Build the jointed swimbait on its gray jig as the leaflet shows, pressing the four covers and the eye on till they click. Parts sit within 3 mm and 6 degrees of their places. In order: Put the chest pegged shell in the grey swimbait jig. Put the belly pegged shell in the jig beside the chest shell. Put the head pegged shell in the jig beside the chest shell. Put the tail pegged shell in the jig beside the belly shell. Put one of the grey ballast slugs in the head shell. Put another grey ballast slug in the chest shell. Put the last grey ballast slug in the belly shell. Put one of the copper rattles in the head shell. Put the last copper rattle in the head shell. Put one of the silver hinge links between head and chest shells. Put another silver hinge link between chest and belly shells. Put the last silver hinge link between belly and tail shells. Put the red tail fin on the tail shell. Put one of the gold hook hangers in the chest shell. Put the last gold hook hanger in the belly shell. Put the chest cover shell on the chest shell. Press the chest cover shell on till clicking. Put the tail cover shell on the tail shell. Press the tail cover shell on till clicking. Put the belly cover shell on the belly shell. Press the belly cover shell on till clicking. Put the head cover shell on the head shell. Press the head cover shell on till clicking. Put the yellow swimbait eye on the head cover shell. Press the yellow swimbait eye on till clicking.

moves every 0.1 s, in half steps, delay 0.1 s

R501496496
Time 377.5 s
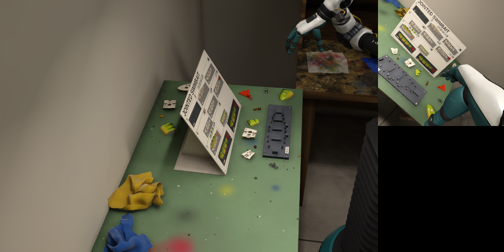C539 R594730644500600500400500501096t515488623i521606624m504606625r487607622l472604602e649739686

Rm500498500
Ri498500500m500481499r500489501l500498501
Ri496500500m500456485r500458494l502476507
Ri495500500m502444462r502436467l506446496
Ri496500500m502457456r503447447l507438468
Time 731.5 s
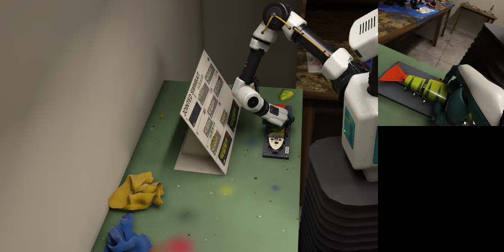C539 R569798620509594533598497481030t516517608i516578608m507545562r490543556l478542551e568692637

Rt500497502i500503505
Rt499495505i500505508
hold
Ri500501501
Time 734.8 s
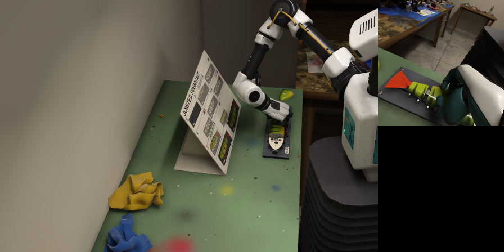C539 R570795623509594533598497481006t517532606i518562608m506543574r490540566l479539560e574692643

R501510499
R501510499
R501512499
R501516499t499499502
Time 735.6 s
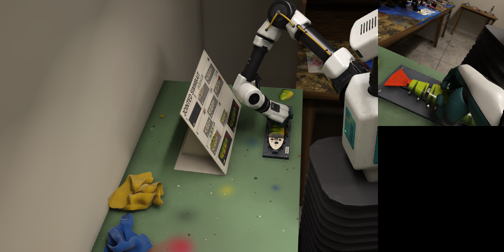C539 R570796623509594534598497481004t519534604i518562607m506543574r490540566l479539560e573693642

R503500500t500509497i501491496m500500497l501500497
Rt500508497i501492497m500500497r500500497
Rt500505499m500500497r500500497l501501497
Rt500502500m500500497
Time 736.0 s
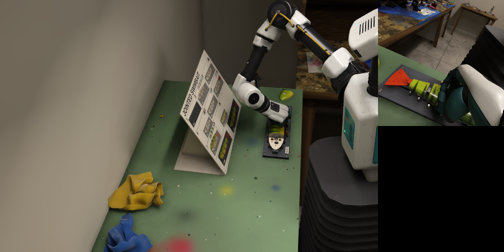C539 R570796623509594534598497481000t519541603i519554604m506543570r491540562l479539556e572693642

Rt499491504i499508504m500500502r500500502l500500502
R504492498t498483504i498513503r499500505l500499503
R504482498t498483504i498512503r499501504
R504474498499502501500t499485503i499509501m500500502r500500502l500500502
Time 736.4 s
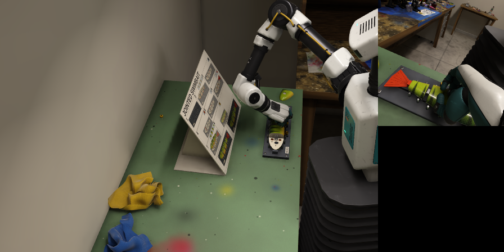C539 R570795623509594534598497481011t517528606i518565607m506543571r490540565l479539558e574692642

R503468497t500497500i500503500m500500503r500500501
R501464499500500500500t500502500i500501500
R501462499t500504499i500499500l500500501
R501472499
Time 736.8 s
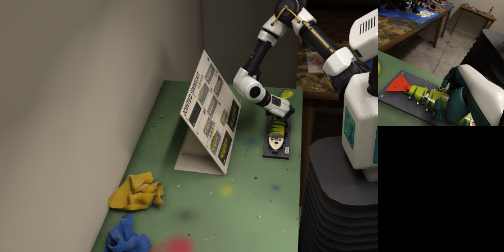C539 R570788623509594533598497481015t517526607i517567608m506543574r490540566l479539559e580691646

R503486497
hold
hold
R484490499496502502500t500498500i499503500
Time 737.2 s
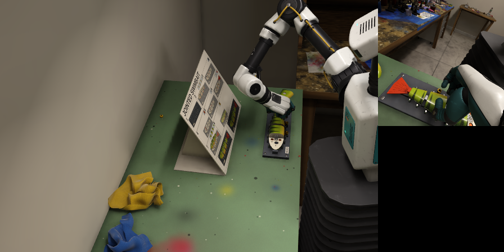C539 R571787623509594533598497481014t517527606i517567608m506543574r490540566l479539560e581691646

R468482502489506503500t498486504i497515505
R458476504485506505500t497484507i497517508
R459476502485506505500
R470482502489504503500t499494504i500505503
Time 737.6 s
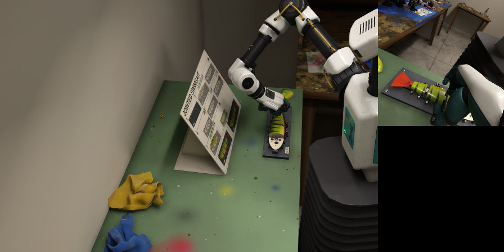C539 R563783623508597524597497477036t515512612i514583615m506543574r490540566l479539560e583690647

R482488499493502502500t500497503
Rt500499502
hold
hold
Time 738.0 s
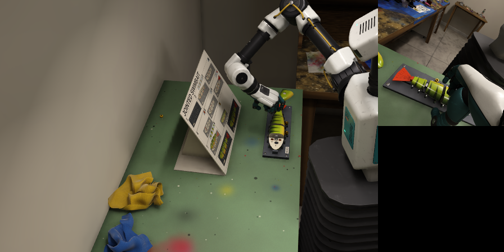C539 R560782623508598520597497476039t514510615i515584616m506543574r490540566l479539560e583690647

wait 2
B499498498
B498491490
B496482480
R504498504499500501500 B493473470
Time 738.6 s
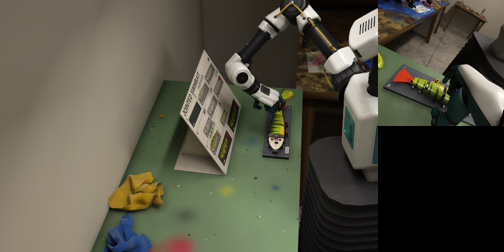C539 R562782626508597521597497474039t514510615i515584616m506543574r490540566l479539560e587690652

B491466462
R504498501 B489461457
B489459454
B489460455
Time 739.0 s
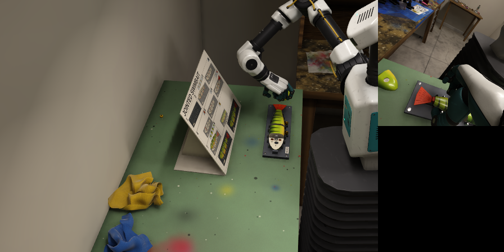C539 R576782649510598519593498464039t514510615i515584616m506543574r490540566l479539560e606690672

B490464459
B491469465
B494477473
B496486484
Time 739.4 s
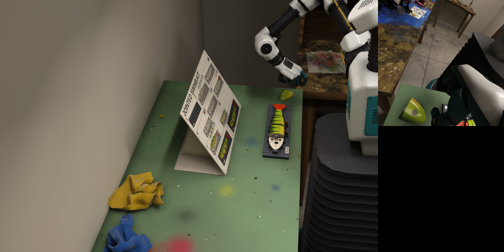C539 R594782669512598518588498453039t514510615i515584616m506543574r490540566l479539560e623690687

hold
hold
hold
hold
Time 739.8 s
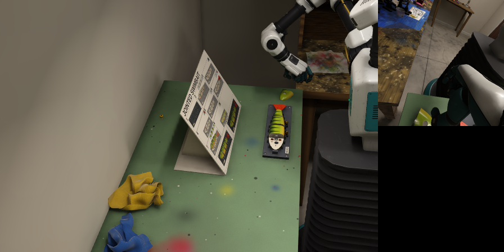C539 R596782671512598518587498452039t514510615i515584616m506543574r490540566l479539560e624689688

hold
hold
hold
hold
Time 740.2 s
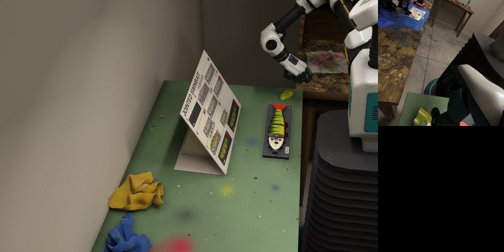C539 R596782672512598518588498452039t514510615i515584616m506543574r490540566l479539560e625690688

R493502499497502503500
R485508505493504504500
R475512512486506509500
R465518516482508513500
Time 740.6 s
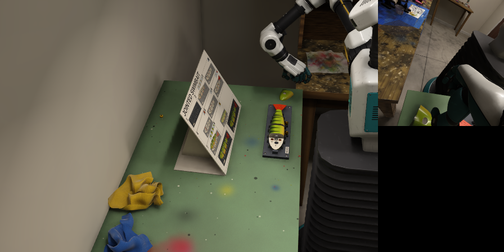C539 R594784673511598514587498450039t514510615i515584616m506543574r490540566l479539560e624691689

R461528518482508516500
R465538516483508515500
R478542509
R492538503496502504500
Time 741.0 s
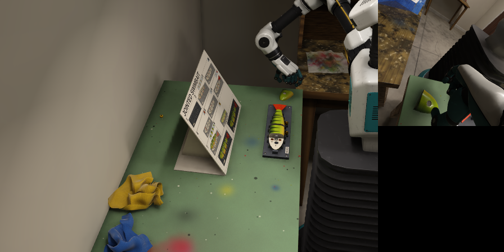C539 R586791676501600501584499445039t514510615i515584616m506543574r490540566l479539560e620695689

R499520499
R501504499
hold
hold
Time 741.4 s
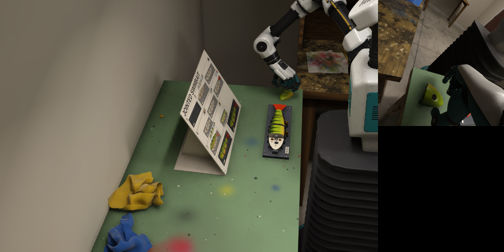C539 R585795676500600500583500445039t514510615i515584616m506543574r490540566l479539560e619696689

hold
hold
R503506500t501502499i500497500
R504516501t501506499i501493499m500500498r500500498l500500498
R504522504t500502500i500498500m500501500r500500499l501500500
